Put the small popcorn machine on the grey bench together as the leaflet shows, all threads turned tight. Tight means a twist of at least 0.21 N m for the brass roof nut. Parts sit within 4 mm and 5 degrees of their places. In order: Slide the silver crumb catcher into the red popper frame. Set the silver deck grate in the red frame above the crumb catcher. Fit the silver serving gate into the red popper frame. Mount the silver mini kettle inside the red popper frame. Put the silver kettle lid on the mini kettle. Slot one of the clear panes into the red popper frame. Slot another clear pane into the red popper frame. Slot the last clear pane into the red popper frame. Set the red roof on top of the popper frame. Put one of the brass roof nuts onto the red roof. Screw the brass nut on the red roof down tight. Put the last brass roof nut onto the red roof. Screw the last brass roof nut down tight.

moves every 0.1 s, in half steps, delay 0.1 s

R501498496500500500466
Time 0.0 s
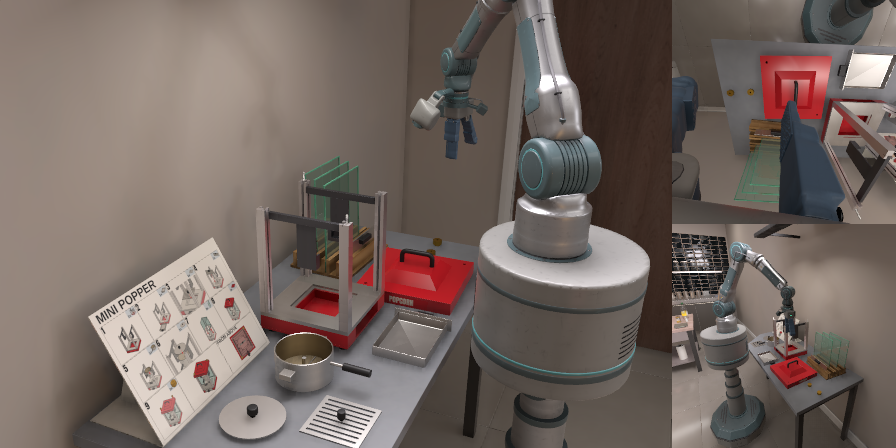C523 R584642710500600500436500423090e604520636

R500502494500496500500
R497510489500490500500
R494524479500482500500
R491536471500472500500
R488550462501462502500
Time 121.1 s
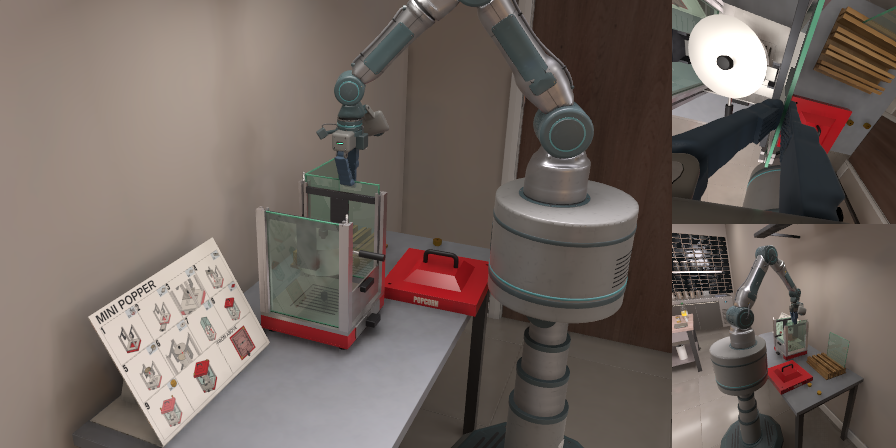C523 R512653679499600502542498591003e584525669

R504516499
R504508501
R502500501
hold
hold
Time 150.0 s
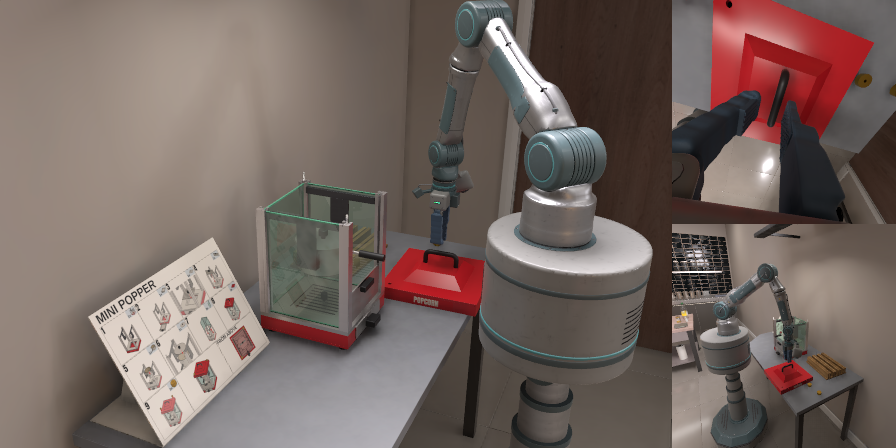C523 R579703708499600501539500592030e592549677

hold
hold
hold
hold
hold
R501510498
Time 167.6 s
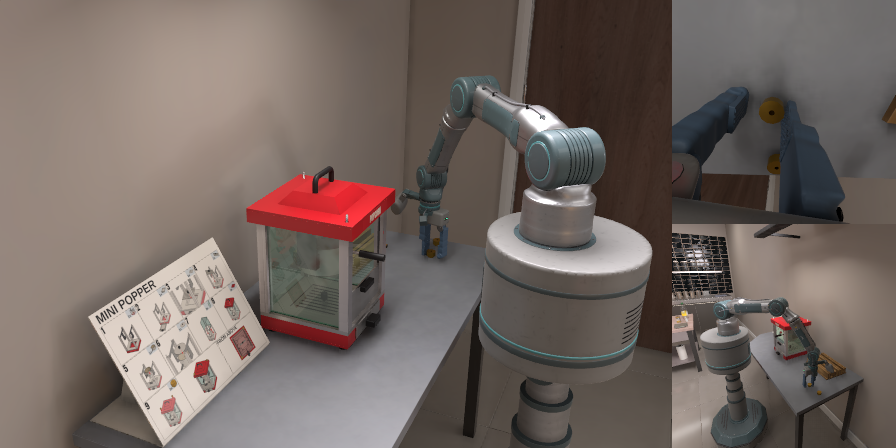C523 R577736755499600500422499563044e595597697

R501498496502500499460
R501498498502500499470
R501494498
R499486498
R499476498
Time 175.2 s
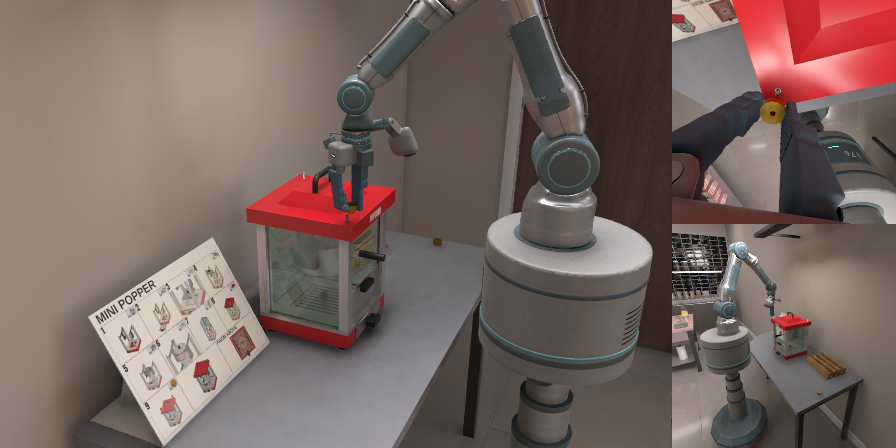C523 R514643618500600500582501557027e584515607

R497502509
R501504504
hold
hold
hold
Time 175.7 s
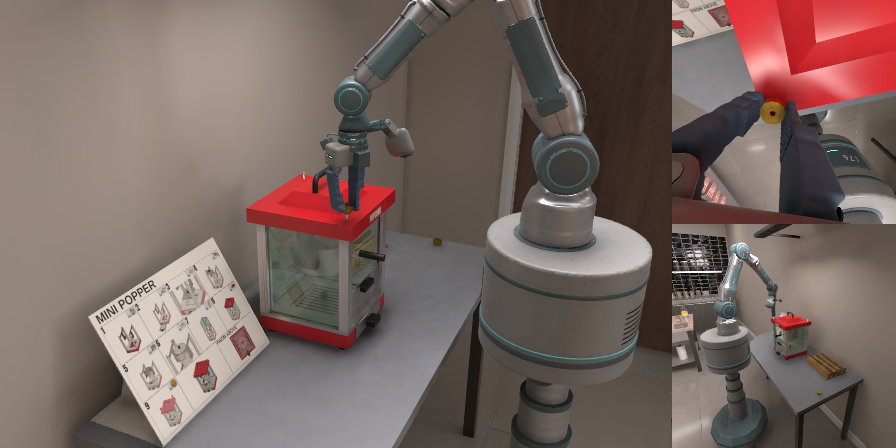C523 R512644620499600501582500557027e582515608

R504498499
R504500499
R502502499
hold
R502502501
R504504501
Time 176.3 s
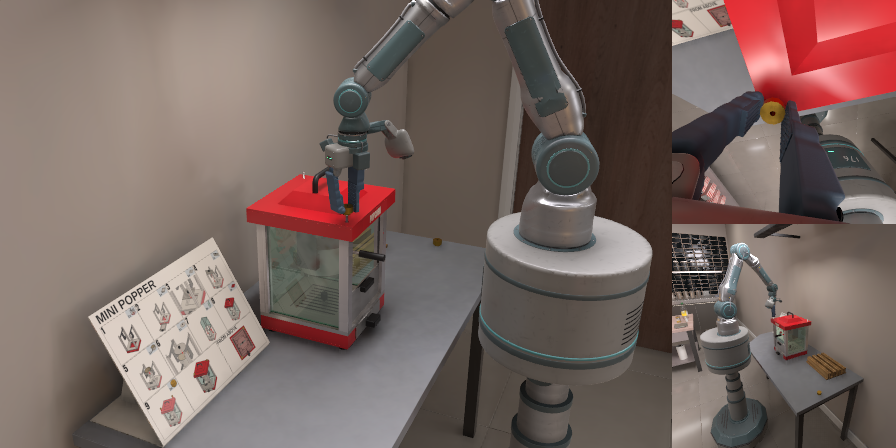C523 R512645620499600501582500557027e582516608

R504506501
R502506499
R502508499
R502508499
R504506501
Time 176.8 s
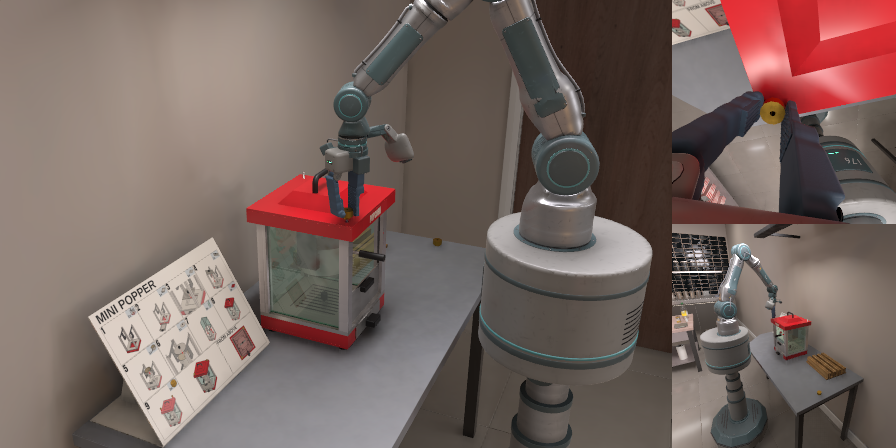C523 R512647620499600501582500557027e580516608

R504506501
R502506499
R502496499
hold
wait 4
R505498494498548501500
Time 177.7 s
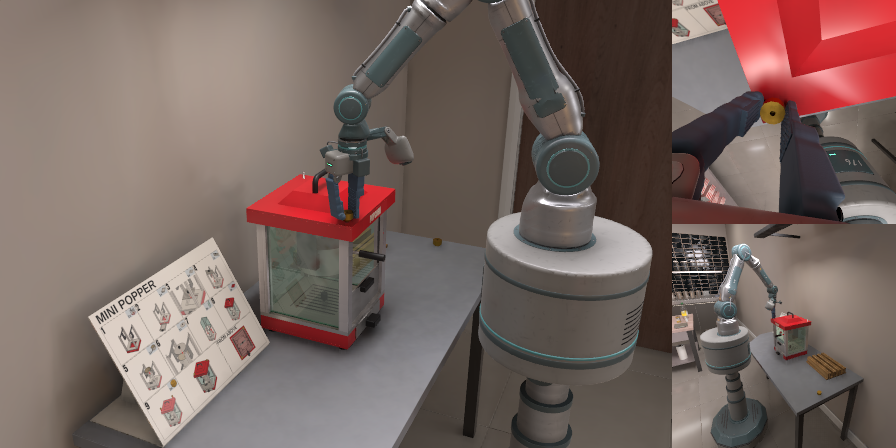C523 R512648620499600501582500557027e579517608

R507498489498598501500
R506498486498620501500
R504498484499622502500
R500498485499622502500
R496498487499622502500
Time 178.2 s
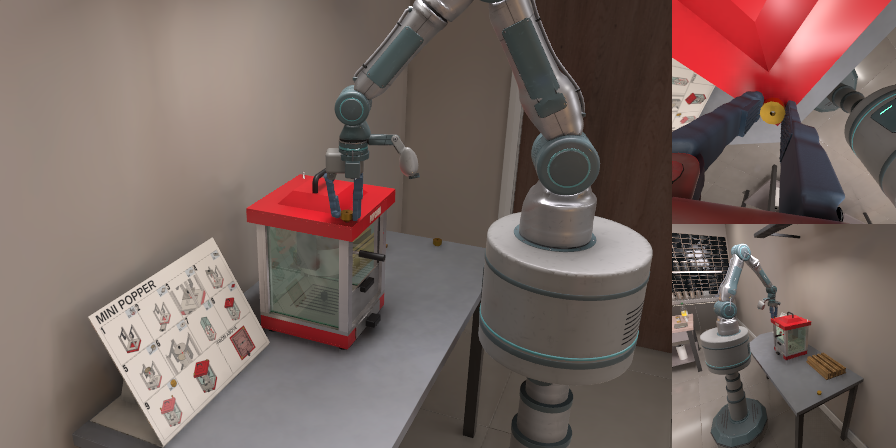C523 R513649618500600501598500482027e580517607

R494498487499622502500
R491498490499622502500
R489498493499622504500
R489498497499622504500
R487498500501622504500
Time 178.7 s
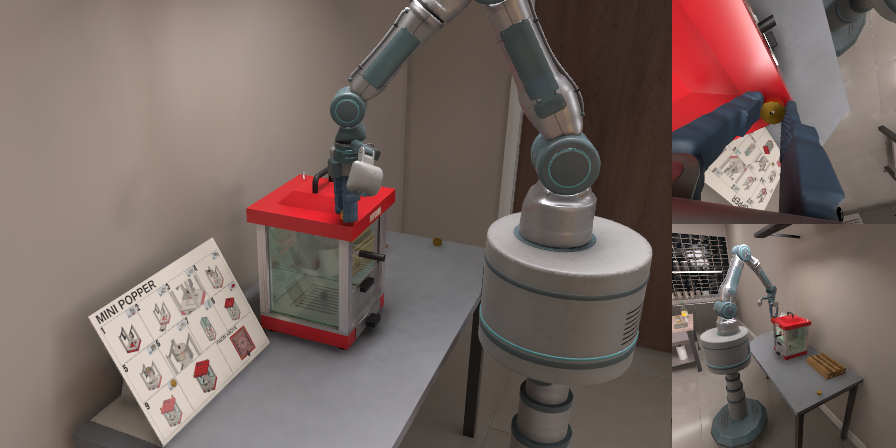C523 R511649615500600500527500404027e578518606

R489498503501620504500
R490498507501620504500
R490498509501622502500
R493498512501622502500
R496498514502622501500
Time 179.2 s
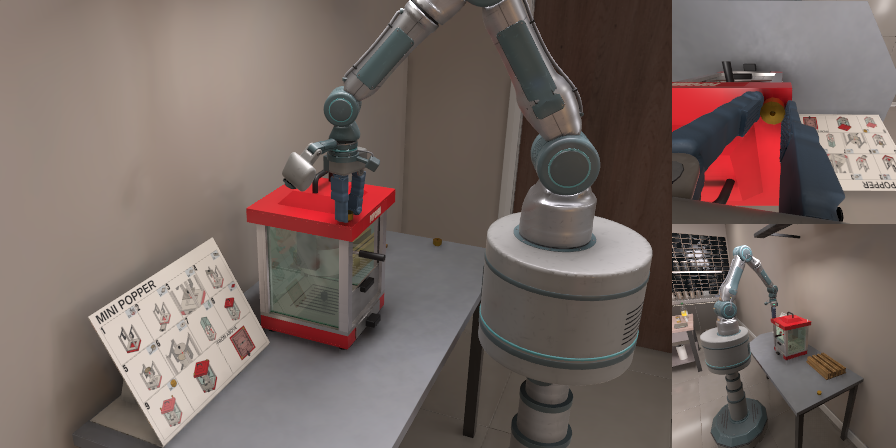C523 R507649616500600499425500433027e576519607

R500498515502622501500
R502498514502622501500
R507498515502622499500
R508498514502622499500
R512498511502622499500
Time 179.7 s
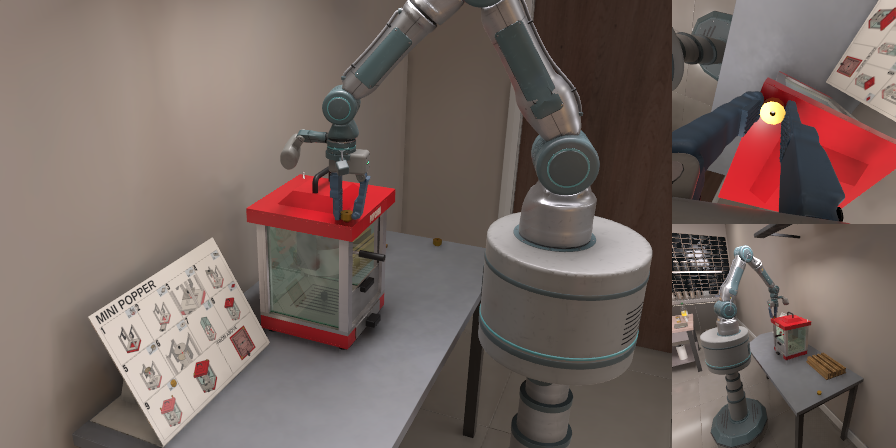C523 R506649619499600499408499538027e575519608

R513498509502618499500
R514498506500608500500
R514498504500590500500
R509498502499554498500
hold
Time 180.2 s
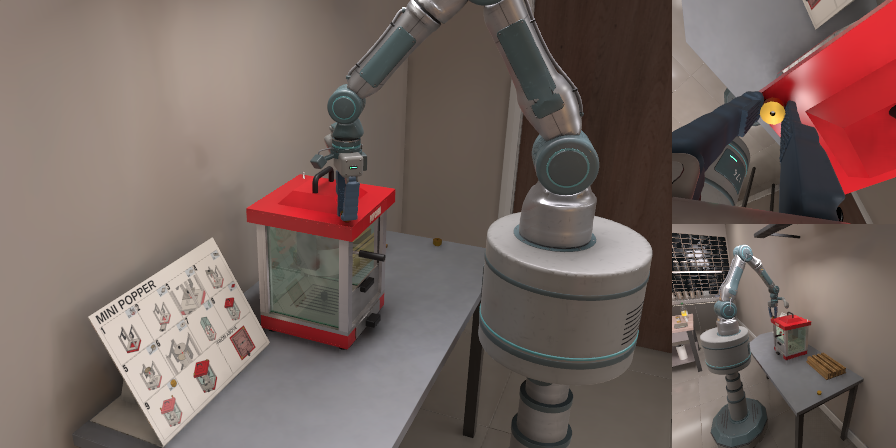C523 R509649621499600500483500598027e577518609

hold
R504498499500500500500
hold
hold
R504498499500500500511
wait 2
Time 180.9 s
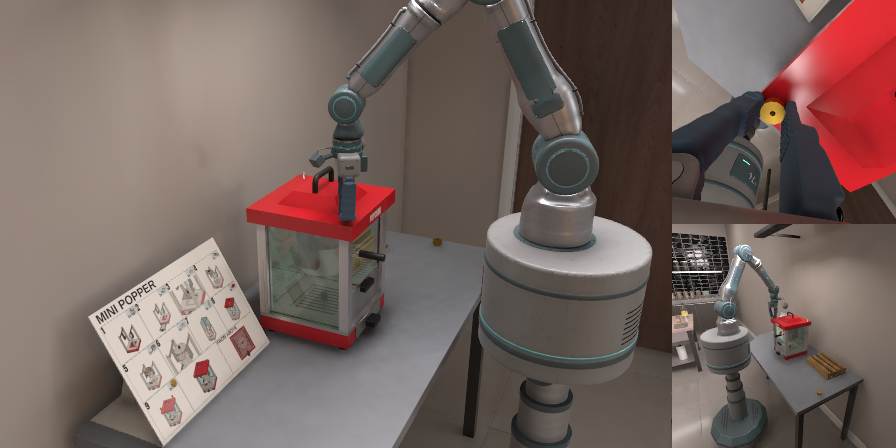C523 R509649622499600500491499600027e577518609

hold
R502498499500492500500
R496498501500450500500
R489498503500406500500
R485498498500382500500
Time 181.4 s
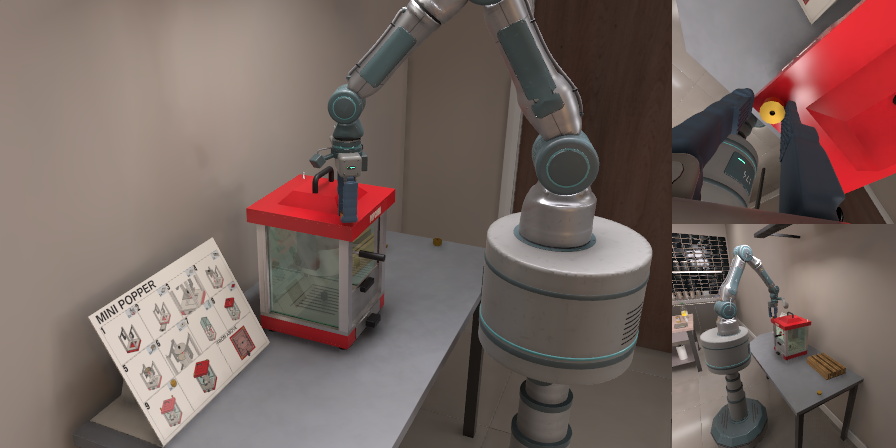C523 R509649622499600500477499597038e577518609

R487498491500378500500
R492496486500378500500
R495496483500378500500
R501498481500378500500
R502498480500378500500
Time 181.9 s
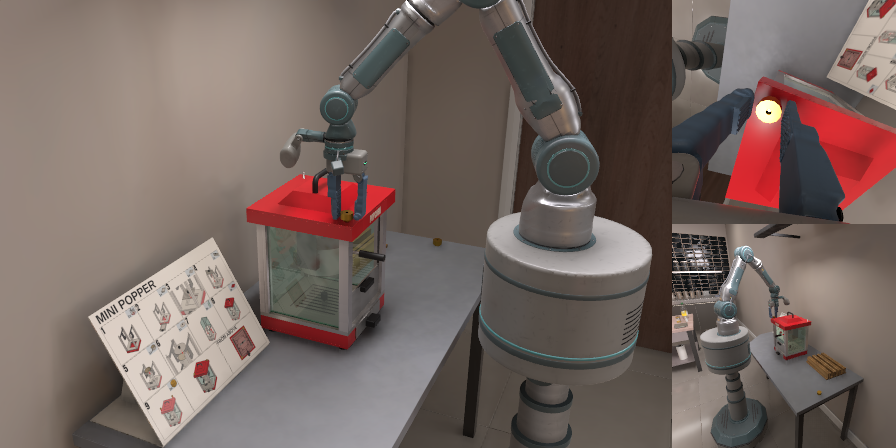C523 R505649619500600500403500524038e574519608

R507496483498378501500
R512496484498378501500
R517498487500378500500
R517498488500378500500
R519498492500380500500
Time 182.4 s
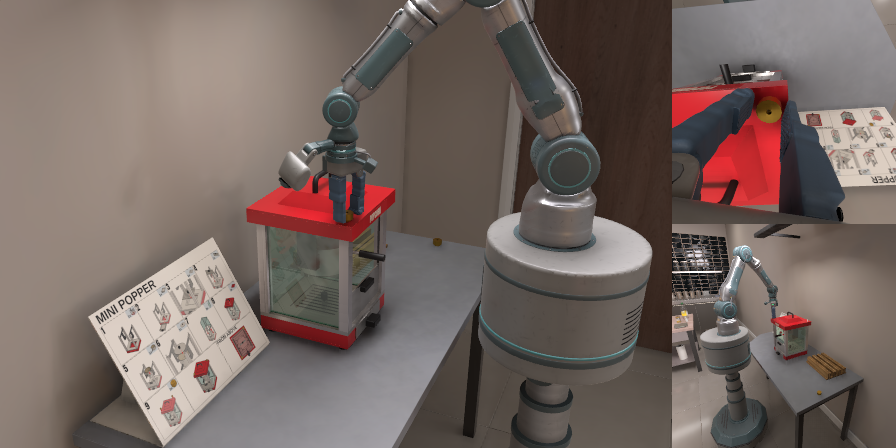C523 R507649615499600501436500423038e576519606

R522498496500380500500
R523498501499378498500
R523496506499378498500
R519498509500378500500
R516498512500378500500
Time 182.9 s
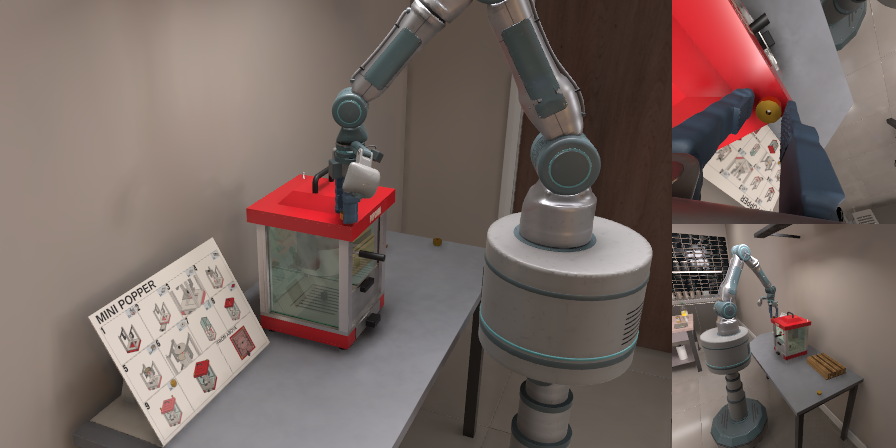C523 R511649614499600501541501409038e579517606

R515498514499378498500
R512496517501380498500
R508498519502380499500
R502498520500378500500
R498498520500378500500
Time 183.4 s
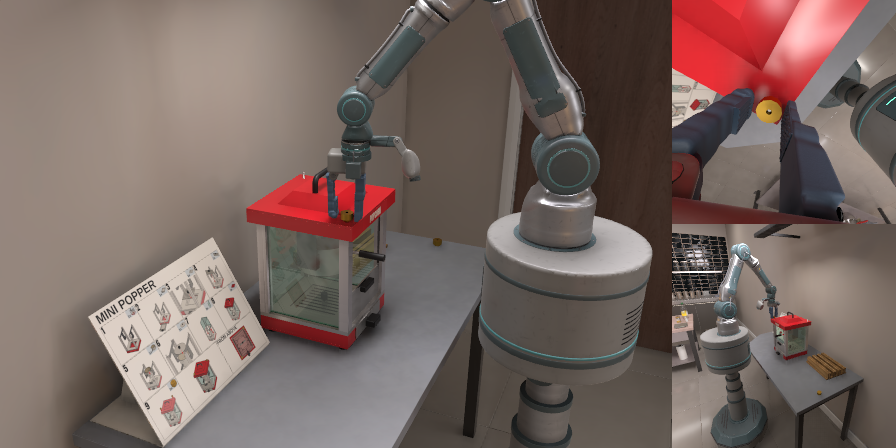C523 R514649618499600500600501496038e580516607

R494496516500378500500
R490496509502378501500
R487498504502386501462
R492498500502428499500
R498498501500474500500
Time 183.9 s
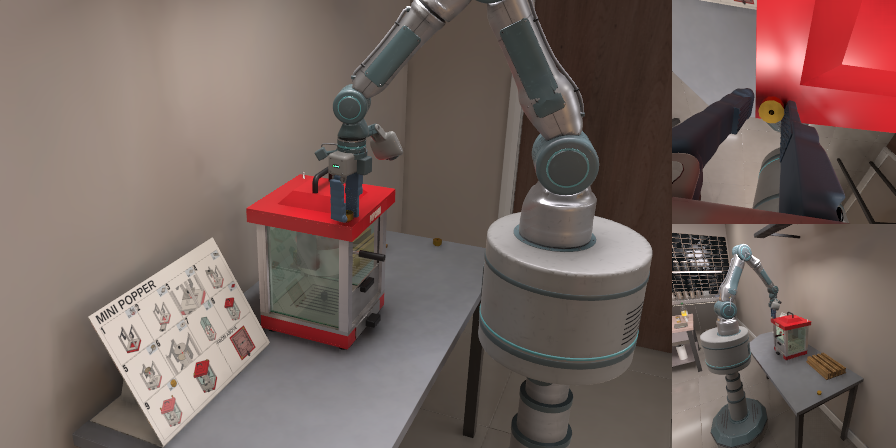C523 R511649621499600500549500587038e579517609

hold
R504498499501510502500
R507498496500550500500
R512498492498594501500
R512498490498618501500
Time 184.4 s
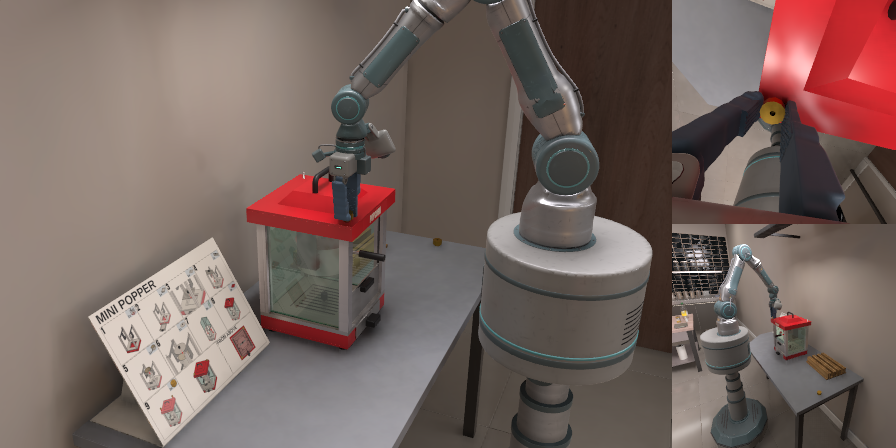C523 R511649621499600501551499586027e578517608

R511498486498622501500
R508498485499622502500
R504498484499622502500
R502498485499622502500
R498498486497622503500
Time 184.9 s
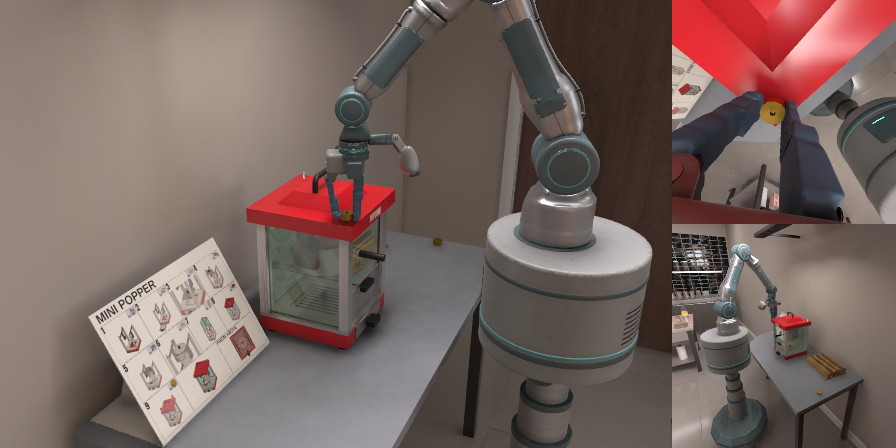C523 R513649618500600501600500493027e579517607

R494498487497622503500
R493498490499622502500
R489498493499622504500
R488498495499622504500
R487498498501622504500
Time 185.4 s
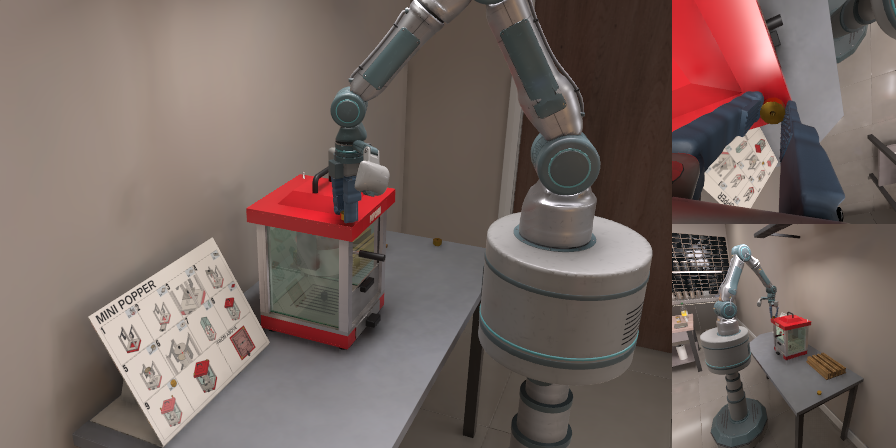C523 R511649615501600500538500407027e578518606

R488498502501620504500
R489498505501620504500
R490498507501622504500
R491498511502622501500
R493498512502622501500
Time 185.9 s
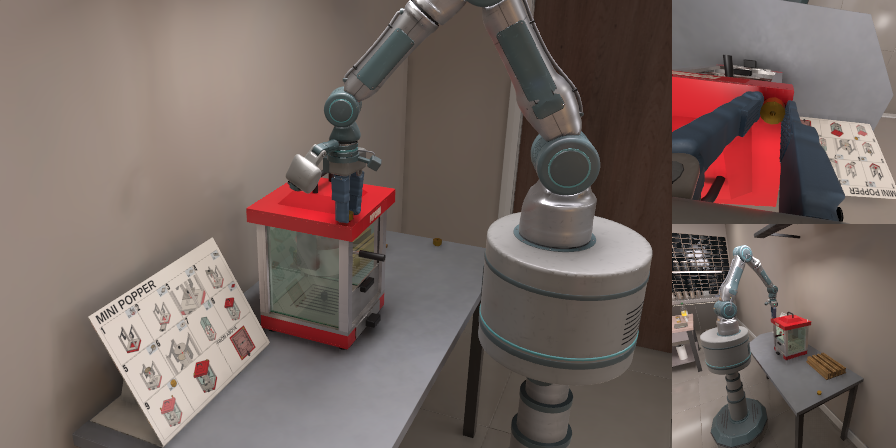C523 R507649616500600499433499425027e576519607

R498498513502622501500
R500498515502622501500
R505498515502622499500
R507498515502622499500
R510498512502622499500
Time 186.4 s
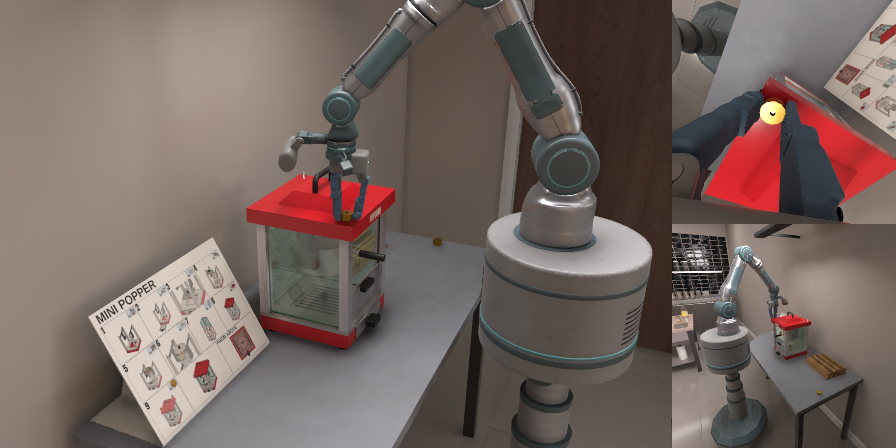C523 R506649619499600499404499528027e575519608

R512498511502620499500
R515498508502620499500
R514498506499612498500
R511498503499572498500
hold
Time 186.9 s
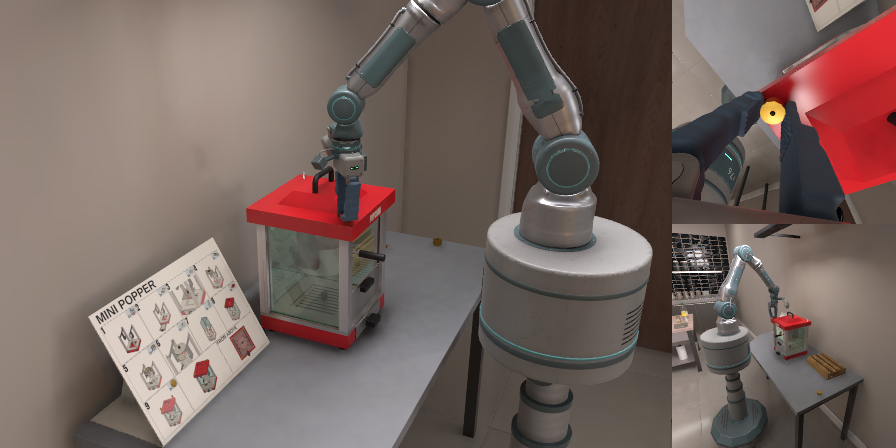C523 R509649621499600500479500598027e577518609

hold
hold
R502498501500500500511
hold
hold
hold
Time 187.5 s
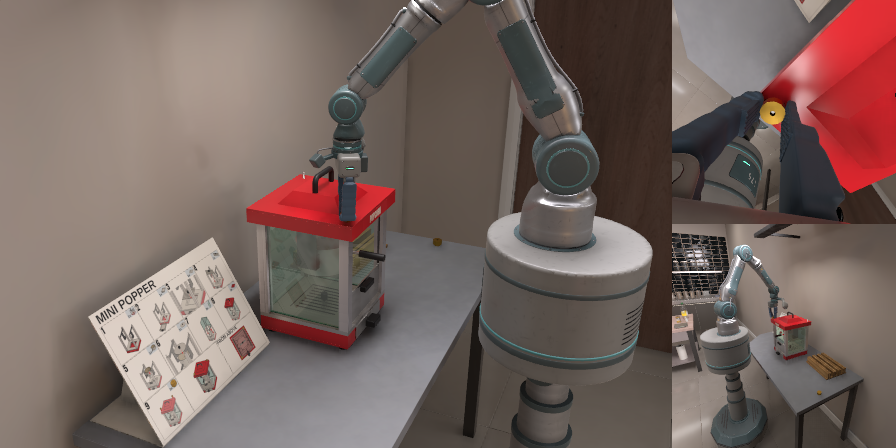C523 R509649622499600500491499600033e577518609

R500496500500474500500
R492496502500426500500
R487498500500392500500
R488498493500380500500
R490498486500378500500
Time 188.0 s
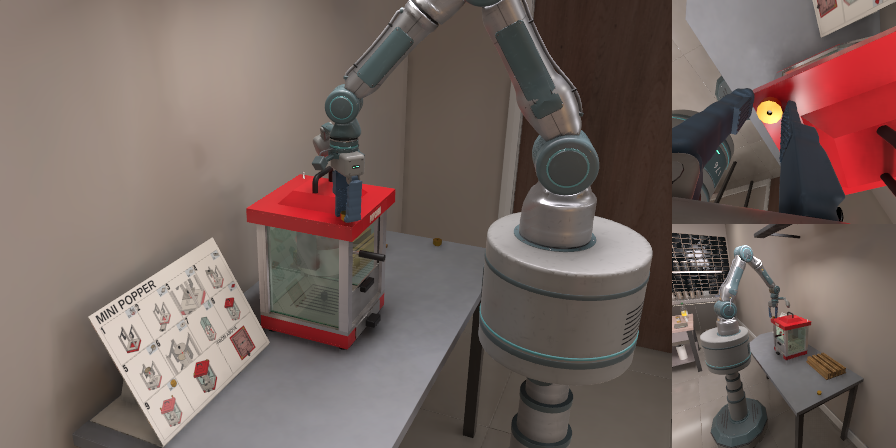C523 R507649622499600500448500586038e576519609

R493496483500378500500
R499498482500378500500
R503498482501378502500
R507498483501378502500
R509496483500378500500
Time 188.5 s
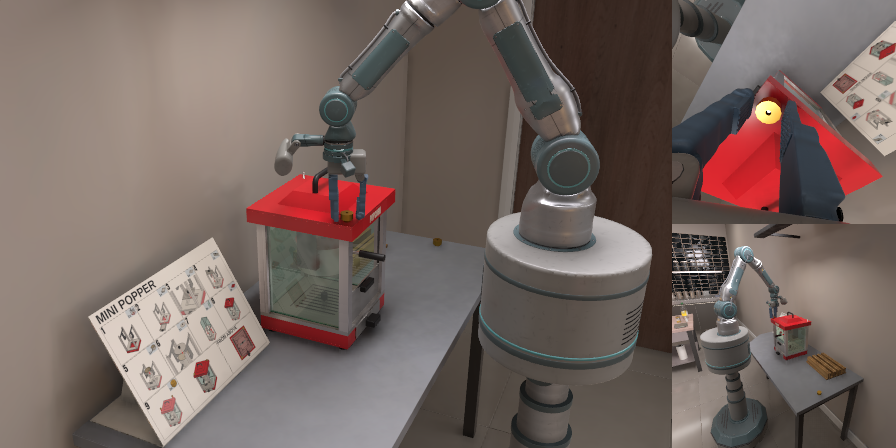C523 R505649618499600501400500491038e574519607

R512496484500378500500
R515498487498378501500
R520498492499380498500
R522498496499380498500
R520496498500378500500
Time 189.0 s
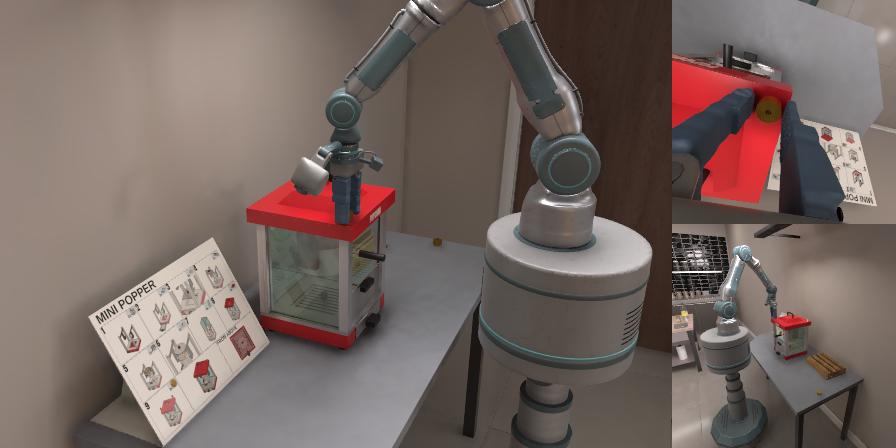C523 R508649614499600501465500407038e577518606

R521498502500378500500
R523498506500378500500
R520498511499378498500
R517498514501380498500
R512498517502380499500
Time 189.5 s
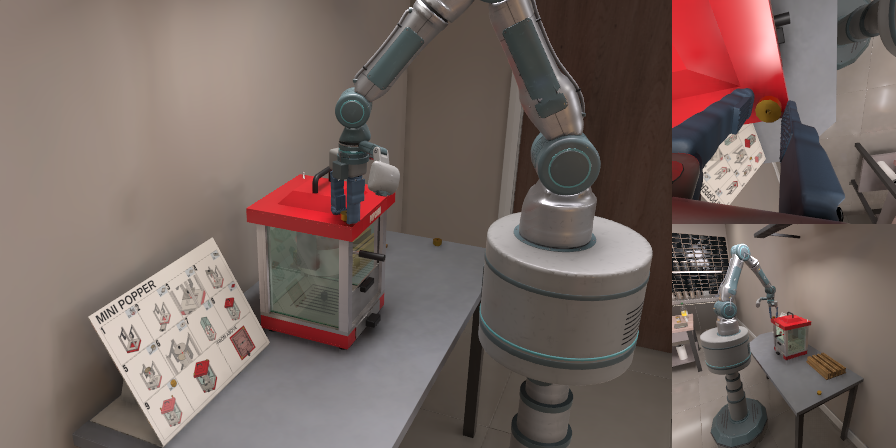C523 R513649615499600500569501427038e580517606

R508496519500378500500
R506496519500378500500
R501498518502378499500
R497498518502378499500
R491498513502378499500
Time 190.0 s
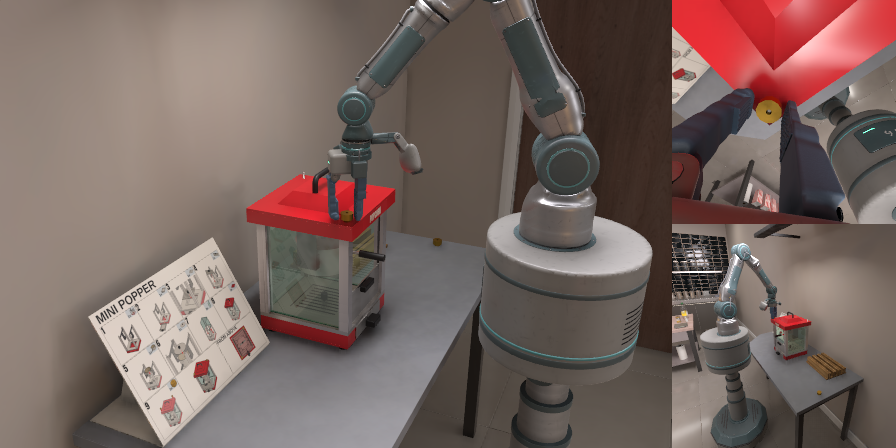C523 R514649619499600500596501529038e580517608

R486498508500378500500
R489498503500406500462
R496496501501454502500
R502496499501488502500
hold
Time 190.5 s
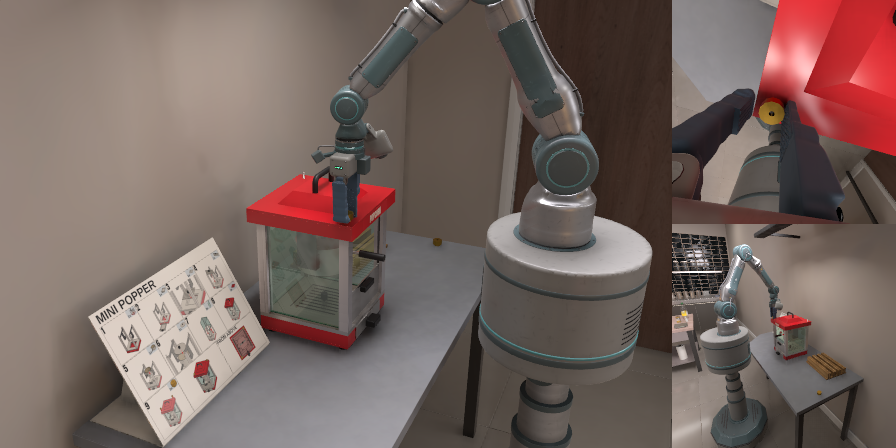C523 R511649622499600500539500592030e578518609

hold
hold
R505496496500526500500
R510496493500574500500
R512496490498610501500
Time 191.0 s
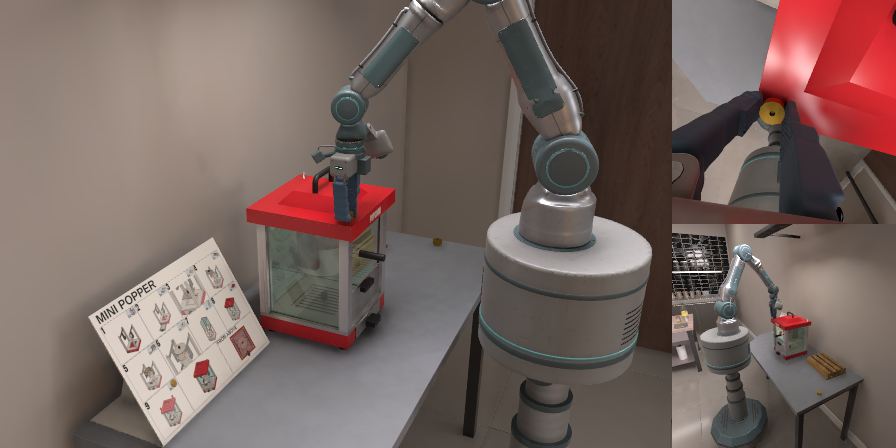C523 R511649621499600501545500590028e578518609

R511496488498622501500
R508496485498622501500
R506496484498622501500
R502496485499622502500
R500496485499622502500
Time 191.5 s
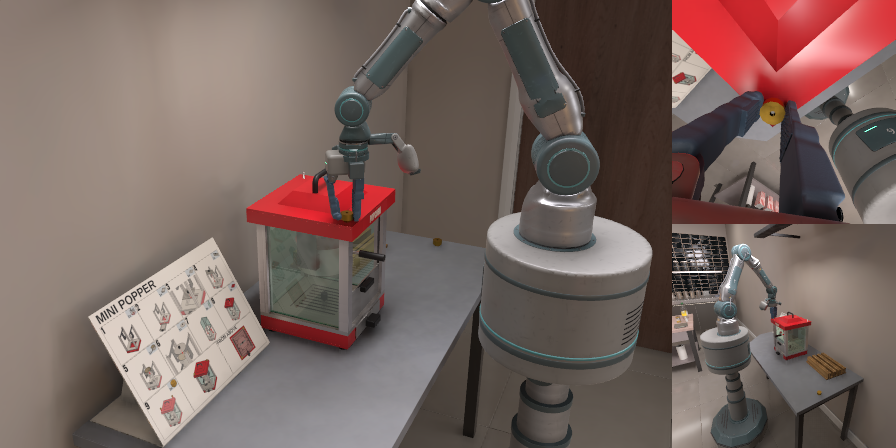C523 R513649618500600501600500504027e579517607

R496496487499620502500
R494496487499620502500
R491496490499622502500
R489496493499622504500
R488496495501622504500
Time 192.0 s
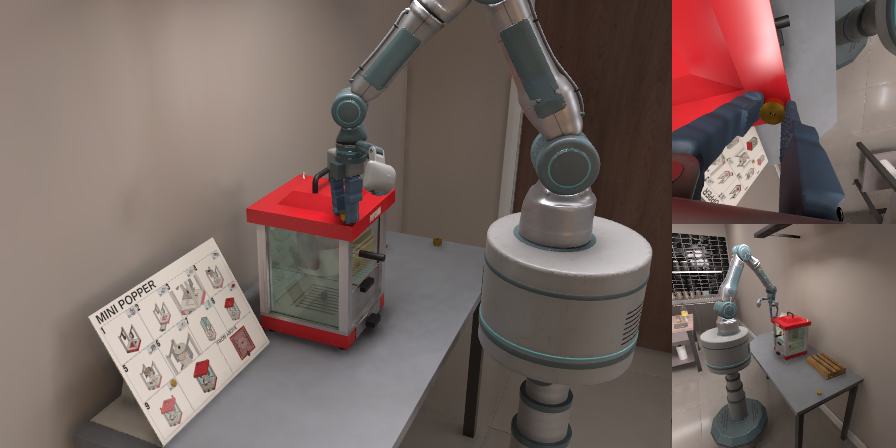C523 R511649615500600500548500412027e578517606

R487496500501622504500
R489496503501622502500
R489496505501622502500
R490496509501622502500
R493496511502622501500
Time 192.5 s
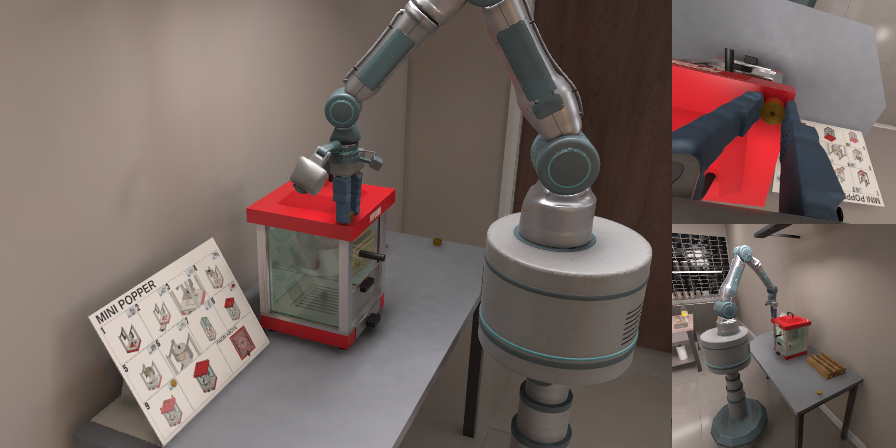C523 R508649615500600499442500419027e576519607

R496496514502622501500
R498496515502622501500
R502496514502622501500
R507496515502622499500
R508496514502622499500
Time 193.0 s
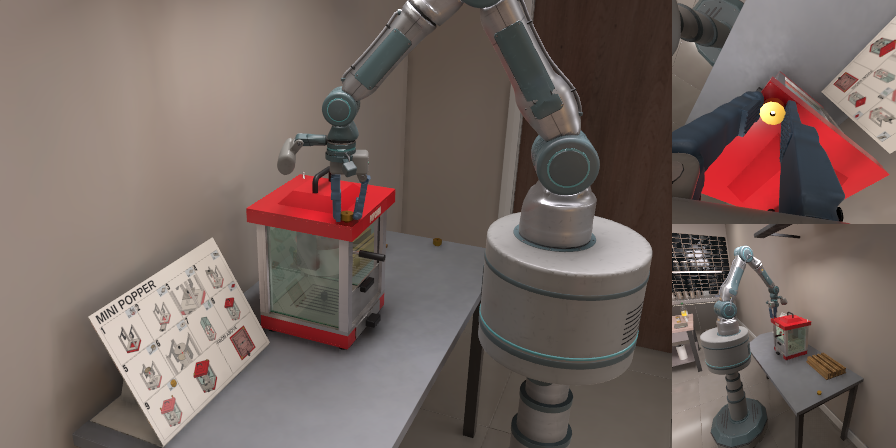C523 R506649619499600499401499517027e575519608

R512496511502620499500
R513496509500620500500
R516496506500620500500
R514496504500594500500
R509496502499548498500
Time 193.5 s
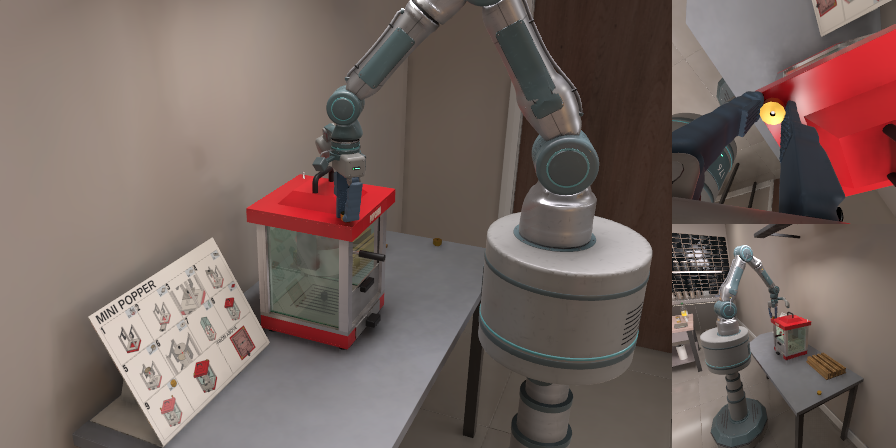C523 R509649621499600500471499596027e577518609

hold
hold
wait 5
R504494501500500500511
hold
hold
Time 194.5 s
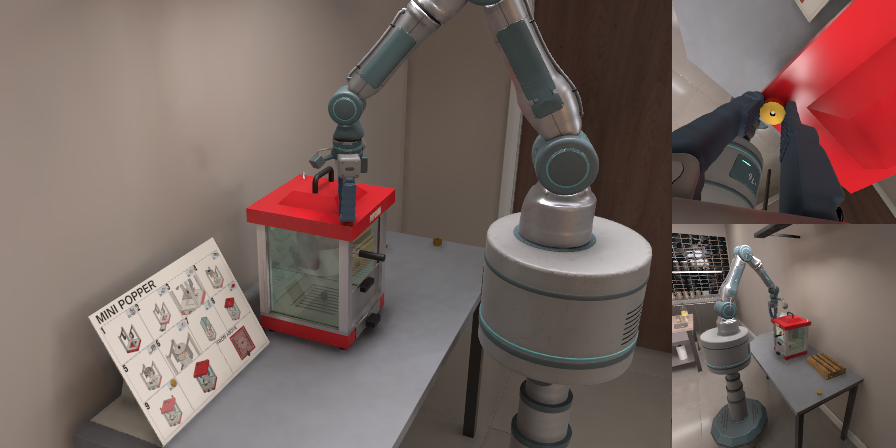C523 R509649622499600500491499600027e577518609

hold
hold
hold
R498498501500474500500
R490498503500426500500
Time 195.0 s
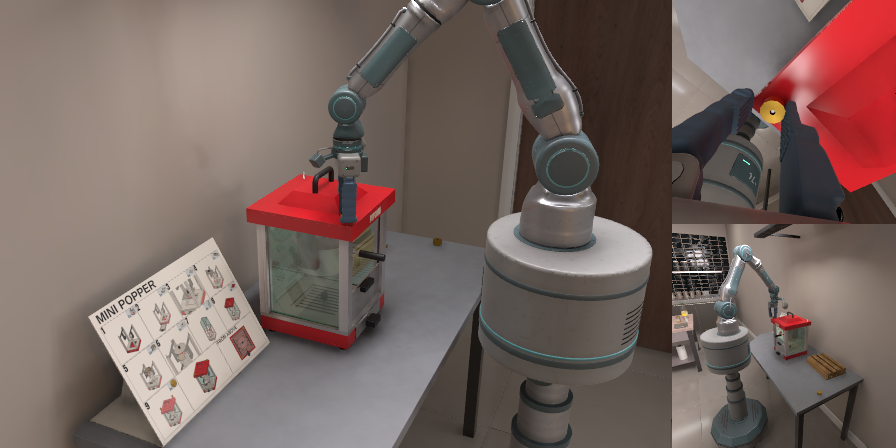C523 R509649622499600500490500599038e577518609

R485498500500390500500
R488498493500380500500
R490498488500378500500
R493496483500378500500
R499498482500378500500
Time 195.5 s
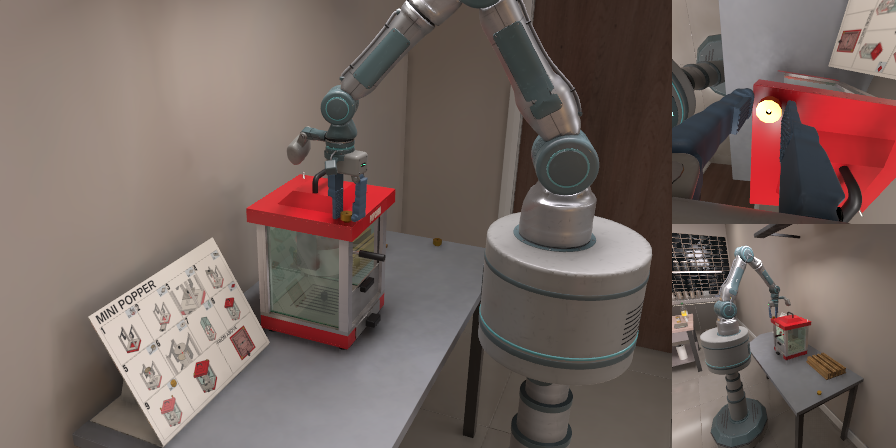C523 R505649620500600500411500545038e575519609

R502498480501378502500
R507498481499378502500
R509496483498378501500
R512496486500378500500
R515498487500380500500
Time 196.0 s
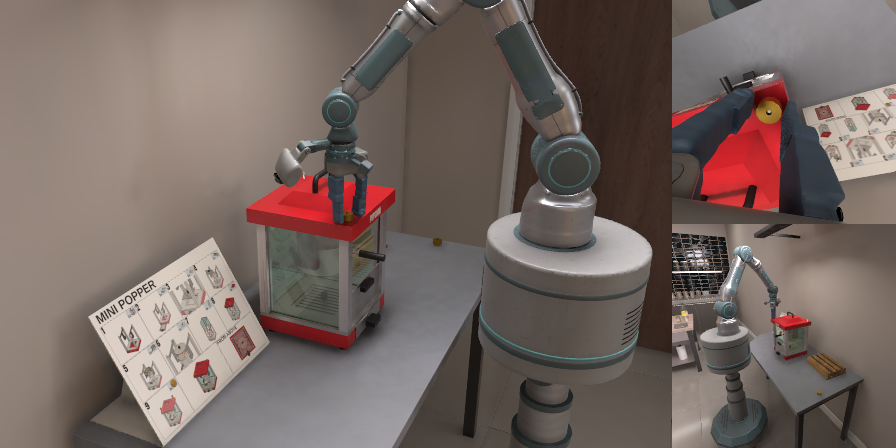C523 R506649615499600500421499439038e575519607

R520498490500380500500
R522498496499378498500
R523496499499378498500
R522498504500378500500
R521498506500378500500
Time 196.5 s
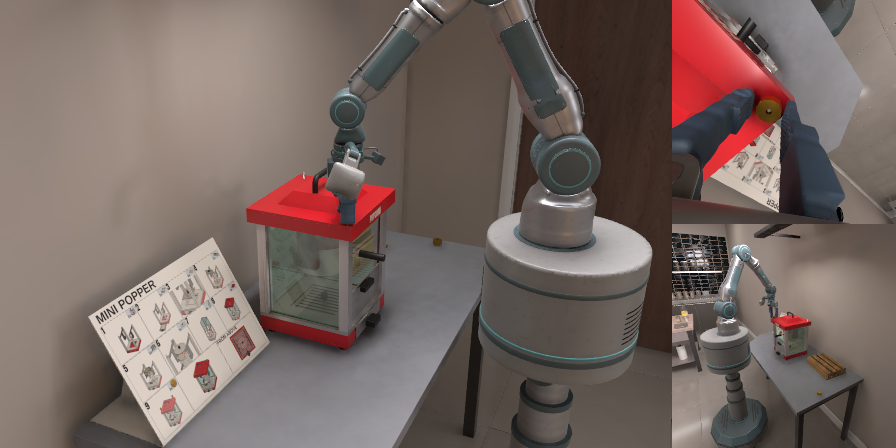C523 R510649614499600500519500402038e578518606

R518498511500380500500
R517498514500380500500
R513498517502378499500
R510496518502378499500
R505496517502378499500
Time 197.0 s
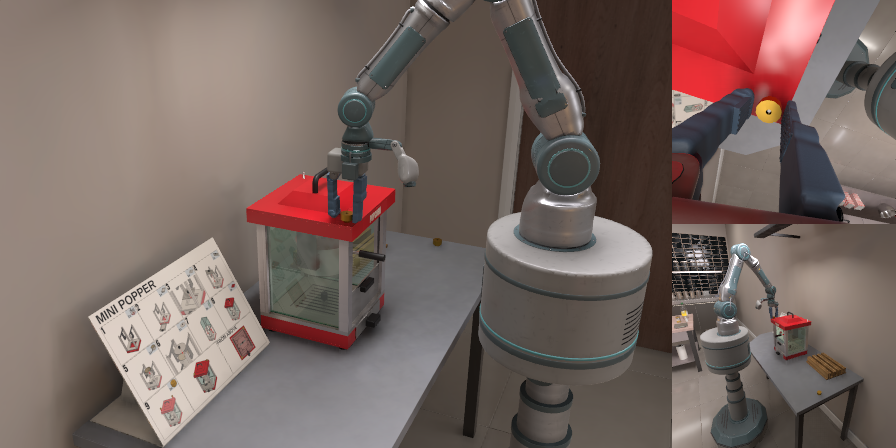C523 R514649617499600500597501474038e580516607

R501496518502378499500
R497498518502378499500
R492498515502378499500
R486498508500378500500
R488498502500406500462
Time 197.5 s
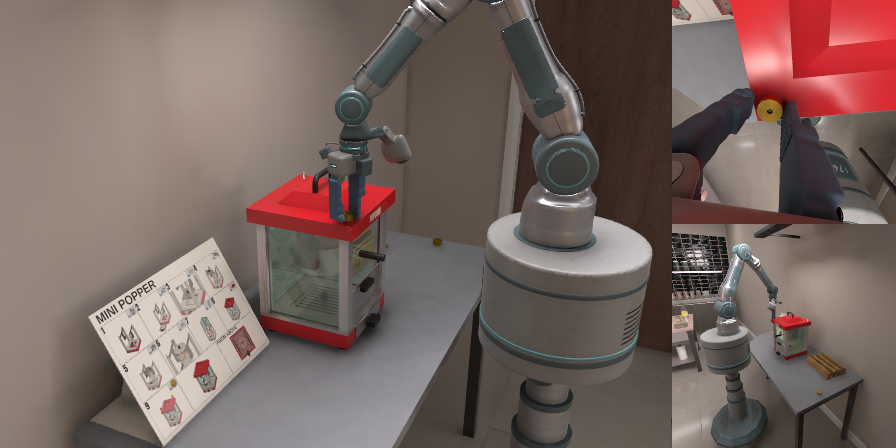C523 R513649621499600500565500576038e579517609

R494498500500454500500
R500496500501488502500
hold
hold
hold
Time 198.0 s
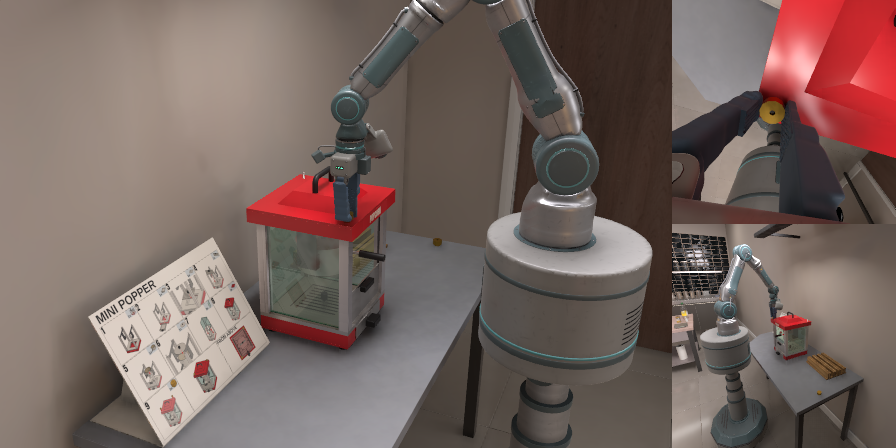C523 R511649621499600500538500592028e578518609

R505496496500528500500
R510498493500574500500
R512498490500608500500
R513496488498622501500
R511496486498622501500
